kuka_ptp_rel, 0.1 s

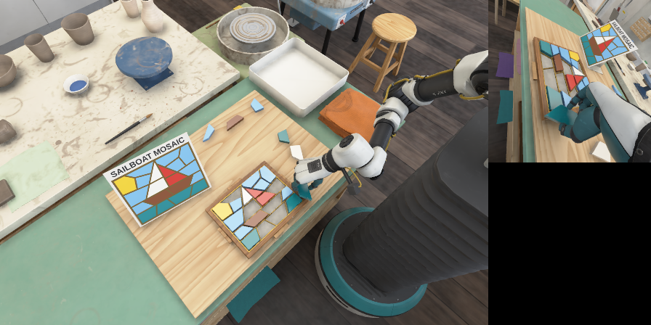R joints -26 29 126 -6 -75 57, 310 -376 66, 1 -2 -100, 79 -62 2, 18, tips 15 23 124, 15 68 125, 7 44 64, -10 41 57, -21 40 52. Torso joints 460. Base. Camera 701 -212 924, -32 -37 -87, -74 68 -1

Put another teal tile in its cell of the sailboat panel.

PTP_REL {A1 0.93, A2 4.08, A3 -1.54, A4 7.42, A5 5.20, A6 -7.42}
GRIP(3.3)
